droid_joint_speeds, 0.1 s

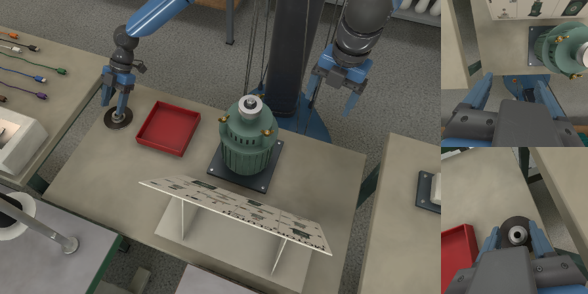R joints 60 5 56 44 -36 -70, 377 -543 68, 60 -21 -77, -34 -94 0, 54. L joints -20 3 114 0 -111 -2, 435 84 316, 10 -4 -99, -38 -93 0, 80. Torso joints 844. Base. Camera 938 -45 914, -49 -13 -86, -20 98 -3

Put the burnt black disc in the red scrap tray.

[0.01, 0.10, -0.29, 0.19, 0.13, -0.24, 0.43, 0.00, 0.00, 0.00, 0.00, 0.00, 0.00, 0.15, -0.001, 0.000, 0.000, 0.00]
